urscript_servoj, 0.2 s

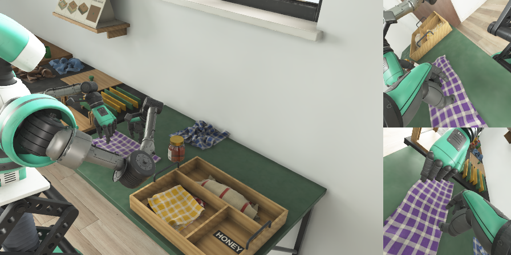R joints 56 28 -52 89 77 -75 -43, 500 -21 68, 0 -1 -100, 5 100 -1, 23, tips 15 21 124, 15 73 125, 6 44 75, -10 40 66, -21 39 60. L joints 39 41 -42 114 77 -78 -40, 400 69 67, 0 0 -100, 0 100 0, 22, tips 14 -21 124, 15 -73 125, 6 -44 74, -10 -40 66, -22 -39 59. Torso joints 238. Base. Camera -244 -1034 888, 62 58 -52, 70 -71 5
servoj([0.9805, 0.4806, -0.9023, 1.5532, 1.3471, -1.3126, -0.7487]) # right
rq_move(195) # right
set_thumb([0.015, 0.021, 0.124]) # right
set_index([0.015, 0.073, 0.125]) # right
set_middle([0.006, 0.044, 0.075]) # right
set_ring([-0.010, 0.040, 0.066]) # right
set_little([-0.021, 0.039, 0.060]) # right
servoj([0.6839, 0.7212, -0.7319, 1.9911, 1.3426, -1.3573, -0.7010]) # left
rq_move(196) # left
set_thumb([0.014, -0.021, 0.124]) # left
set_index([0.015, -0.073, 0.125]) # left
set_middle([0.006, -0.044, 0.074]) # left
set_ring([-0.010, -0.040, 0.066]) # left
set_little([-0.022, -0.039, 0.059]) # left
set_torso([0.238])
set_base([0.000, 0.000, 0.0000])

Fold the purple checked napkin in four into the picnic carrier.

servoj([1.0038, 0.3914, -0.9247, 1.4366, 1.3241, -1.2817, -0.7873]) # right
rq_move(196) # right
set_thumb([0.014, 0.022, 0.124]) # right
set_ring([-0.010, 0.040, 0.067]) # right
set_little([-0.022, 0.039, 0.059]) # right
servoj([0.6948, 0.6560, -0.7800, 1.9595, 1.2864, -1.3394, -0.6762]) # left
set_thumb([0.015, -0.021, 0.124]) # left
set_index([0.015, -0.072, 0.125]) # left
set_middle([0.006, -0.044, 0.075]) # left
set_little([-0.021, -0.039, 0.059]) # left
set_base([0.000, 0.000, 0.0002])
